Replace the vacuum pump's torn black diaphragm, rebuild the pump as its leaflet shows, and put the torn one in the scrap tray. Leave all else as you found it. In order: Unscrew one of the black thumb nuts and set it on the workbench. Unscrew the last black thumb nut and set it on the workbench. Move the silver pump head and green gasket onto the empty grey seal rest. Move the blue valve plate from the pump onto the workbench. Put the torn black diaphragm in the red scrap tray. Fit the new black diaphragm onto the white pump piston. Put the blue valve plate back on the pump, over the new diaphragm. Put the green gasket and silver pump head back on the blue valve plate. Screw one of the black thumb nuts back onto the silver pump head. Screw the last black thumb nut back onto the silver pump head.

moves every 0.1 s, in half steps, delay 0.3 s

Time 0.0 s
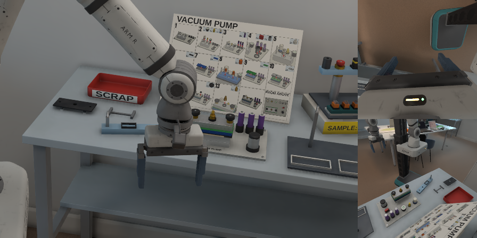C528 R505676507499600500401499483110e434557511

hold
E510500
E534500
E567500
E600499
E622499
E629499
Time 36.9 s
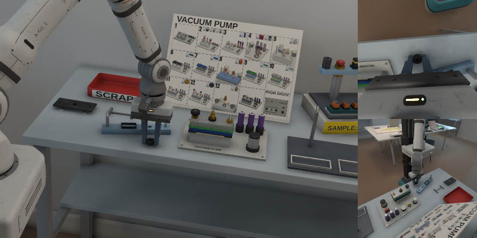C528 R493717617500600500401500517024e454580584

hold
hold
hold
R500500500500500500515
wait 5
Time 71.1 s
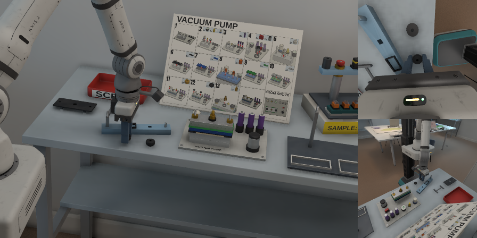C528 R475717619500600500484500401026e445575587

hold
hold
R500500500
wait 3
R500500500500500500514
hold
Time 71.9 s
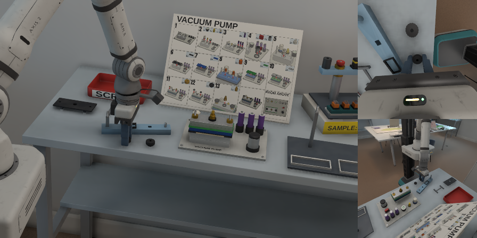C528 R475717619500600500484500401026e445576587

hold
hold
hold
hold
R500478500
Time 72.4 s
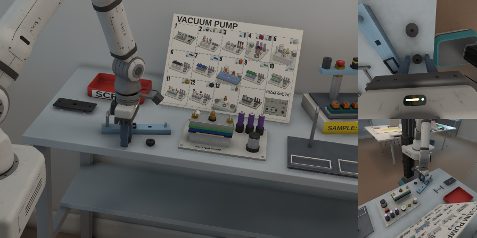C528 R475717619500600500484500401040e445576587

R500452500
R500422500
R500404500
R509396501
R522402500500502500532
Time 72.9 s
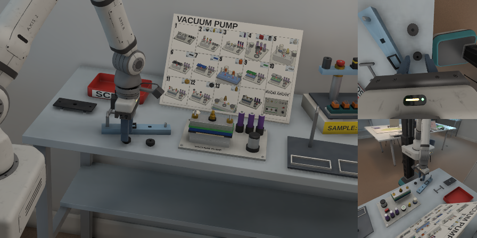C528 R475708619500600500484500401040e441570583

R554428504
R583456507
R603480509
R610494509
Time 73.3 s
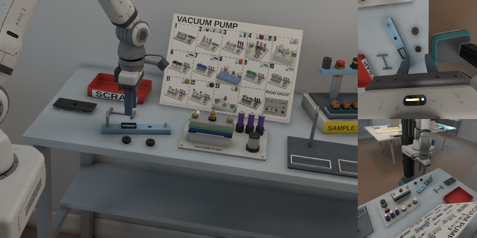C528 R481689619500600500483501401047e434563573

R610500510
R610500510
R610500510499500498500
R610500509
